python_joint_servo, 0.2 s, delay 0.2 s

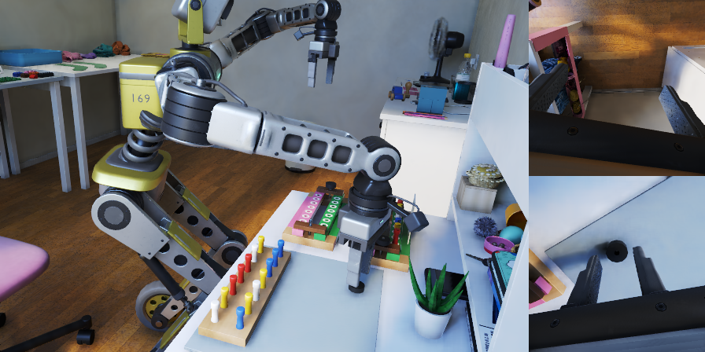R joints 105 80 -117 87 -87 78 -139, 400 -503 43, 0 0 -100, -58 -82 0, 39. L joints 125 46 -102 100 116 -99 17, 416 208 272, 0 0 -100, 58 81 0, 110. Torso joints 228. Base. Camera 199 -1128 448, 4 94 -35, 100 -2 5
right.servo_j([1.841, 1.403, -2.047, 1.522, -1.513, 1.364, -2.426])
right.gripper.move(0.039)
left.servo_j([2.189, 0.807, -1.786, 1.740, 2.030, -1.735, 0.303])
left.gripper.move(0.110)
torso.move(0.228)
base.move(0.000, 0.000, 0.000)

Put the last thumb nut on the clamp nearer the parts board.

right.servo_j([1.788, 1.389, -2.060, 1.506, -1.509, 1.299, -2.428])
